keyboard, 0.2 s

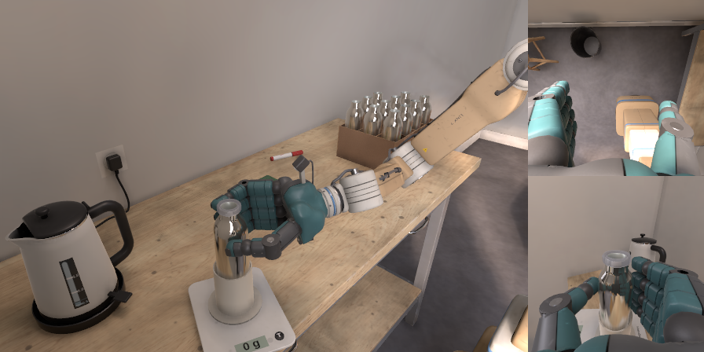R -63 415 541, -94 13 -31, -31 0 95, 53, tips 0 -41 180, 43 38 183, 14 38 183, -14 38 183, -43 38 183. L 454 563 -14, 0 100 0, -70 0 71, 156, tips 0 97 180, 43 -93 183, 14 -93 183, -14 -93 183, -43 -93 183. Camera 1513, -1 48 88, 100 2 0

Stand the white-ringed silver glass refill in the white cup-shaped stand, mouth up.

R> f12 x15
